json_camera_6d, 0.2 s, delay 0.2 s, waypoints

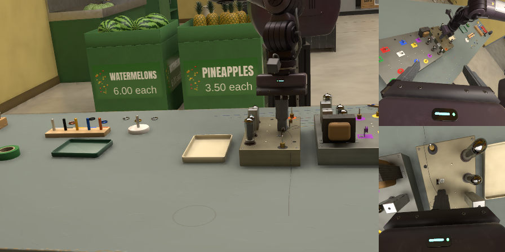R 217 -1 1129, 4 99 15, -96 -1 30, 0. L 541 -266 1162, -74 68 3, -51 -59 63, 110. Camera 422, -9 -95 -31
{"right": {"position": [0.217, -0.001, 1.129], "rotation": [-0.292, 0.156, -0.943, -0.955, -0.006, 0.295], "gripper": 0.000}, "left": {"position": [0.541, -0.266, 1.162], "rotation": [-0.444, -0.446, -0.777, -0.509, -0.587, 0.629], "gripper": 0.110}}

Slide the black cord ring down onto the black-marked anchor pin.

{"right": {"position": [0.208, 0.001, 1.130], "rotation": [-0.088, 0.117, -0.989, -0.993, 0.062, 0.096], "gripper": 0.000}, "left": {"position": [0.542, -0.265, 1.161], "rotation": [-0.445, -0.446, -0.777, -0.510, -0.587, 0.629], "gripper": 0.110}}
